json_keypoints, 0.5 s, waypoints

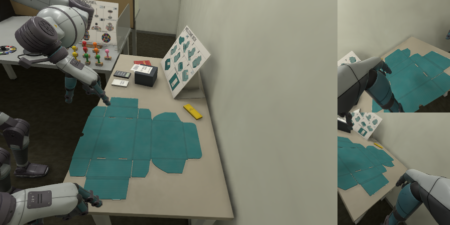R 677 -470 847, 3 4 -100, 92 38 5, 85, tips 21 -14 152, 22 129 153, 8 55 93. L 629 -100 917, 0 0 -100, -100 0 0, 85, tips 22 14 152, 22 -129 153, 8 -54 93. Base. Camera 871 -649 1384, 9 74 -67, 99 -2 11
{"right": {"points": [673.3, -475.1, 966.9, 628.8, -489.8, 844.6, 726.2, -449.9, 849.7], "thumb": [21.4, -13.9, 151.8], "index": [21.7, 129.3, 152.6], "middle": [8.2, 54.5, 93.4]}, "left": {"points": [629.2, -99.7, 1037.2, 576.5, -99.6, 917.3, 681.8, -99.5, 917.2], "thumb": [21.5, 13.9, 151.8], "index": [21.5, -129.4, 152.6], "middle": [8.5, -54.3, 92.7]}, "base": [0.0, 0.0, 0.000]}

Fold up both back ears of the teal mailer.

{"right": {"points": [758.9, -299.3, 1009.1, 741.8, -341.3, 886.1, 813.5, -264.9, 895.1], "thumb": [21.2, -13.5, 151.9], "index": [22.1, 129.5, 152.5], "middle": [8.2, 54.3, 93.5]}, "left": {"points": [629.1, -99.6, 1037.3, 576.2, -99.6, 917.4, 681.7, -99.6, 917.2], "thumb": [21.5, 13.6, 151.9], "index": [22.1, -129.6, 152.5], "middle": [8.5, -54.3, 92.6]}, "base": [0.1, 0.2, 0.000]}
